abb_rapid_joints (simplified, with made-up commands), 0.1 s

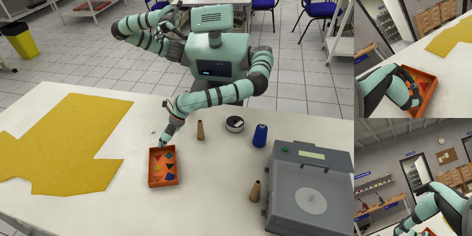R joints 149 83 -70 130 -143 86 -59, 483 -80 1240, 60 76 -27, 80 -54 26, 81, tips 13 -10 103, 18 89 104, 3 90 105. L joints 118 30 -83 68 -121 63 -122, 686 -101 876, -4 -36 -93, -100 8 1, 6, tips 15 -25 90, 15 -50 92, 5 -38 53. Torso joints 91. Camera 1198 223 1563, -67 -31 -68, -33 94 -11
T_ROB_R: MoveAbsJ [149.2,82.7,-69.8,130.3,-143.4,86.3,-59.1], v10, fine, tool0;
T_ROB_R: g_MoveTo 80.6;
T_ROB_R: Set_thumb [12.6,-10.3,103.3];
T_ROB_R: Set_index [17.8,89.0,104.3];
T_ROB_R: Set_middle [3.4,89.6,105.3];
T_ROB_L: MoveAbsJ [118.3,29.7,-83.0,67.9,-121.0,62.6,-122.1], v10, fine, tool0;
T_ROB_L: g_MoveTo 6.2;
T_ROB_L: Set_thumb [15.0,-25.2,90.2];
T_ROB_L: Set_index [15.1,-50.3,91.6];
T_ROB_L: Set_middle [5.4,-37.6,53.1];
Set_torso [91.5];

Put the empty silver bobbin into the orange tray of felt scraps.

T_ROB_R: MoveAbsJ [149.2,82.7,-69.8,130.3,-143.4,86.2,-59.1], v10, fine, tool0;
T_ROB_L: MoveAbsJ [116.7,23.9,-82.2,54.1,-117.6,59.5,-129.3], v600, fine, tool0;
T_ROB_L: g_MoveTo 0.0;
T_ROB_L: Set_thumb [15.6,-29.7,88.2];
T_ROB_L: Set_index [16.1,-44.5,88.8];
T_ROB_L: Set_middle [5.4,-37.6,52.9];
